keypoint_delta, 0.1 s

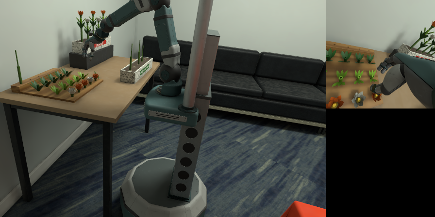R -421 347 1366, -17 97 -15, -70 -1 72, 47, tips 15 16 124, 23 78 125, 7 78 125. Base. Camera 1281, 5 43 90, 99 -11 0

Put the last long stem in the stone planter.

R448513470507501498492499496t500500500i500500500m500500500
